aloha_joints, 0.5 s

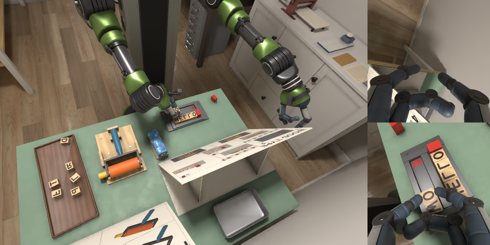R joints -10 -12 84 44 -103 16, 298 -37 35, 8 51 -86, 95 -31 -9, 0, tips 0 -19 146, 12 18 147, -12 -22 98. L joints 7 -8 95 -26 -20 -148, 570 301 146, 48 9 -87, 82 30 48, 8, tips 0 24 146, 12 -23 147, -12 21 97. Torso joints 817. Base. Camera 726 -272 719, -44 30 -85, 40 91 12
[0.119, -0.138, 1.658, -0.455, -0.353, -2.579, 0.06, 0.000, 0.024, 0.146, 0.012, -0.023, 0.147, -0.012, 0.021, 0.097, -0.181, -0.215, 1.463, 0.763, -1.791, 0.273, 0.00, 0.000, -0.019, 0.146, 0.012, 0.018, 0.147, -0.012, -0.022, 0.098, 0.817, 0.000, 0.000, 0.000]

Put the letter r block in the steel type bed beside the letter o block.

[0.119, -0.137, 1.658, -0.455, -0.353, -2.579, 0.06, 0.000, 0.025, 0.146, 0.012, -0.022, 0.147, -0.012, 0.021, 0.097, -0.181, -0.215, 1.463, 0.763, -1.791, 0.274, 0.08, 0.000, -0.026, 0.146, 0.012, 0.022, 0.147, -0.012, -0.022, 0.098, 0.817, 0.000, 0.000, 0.000]
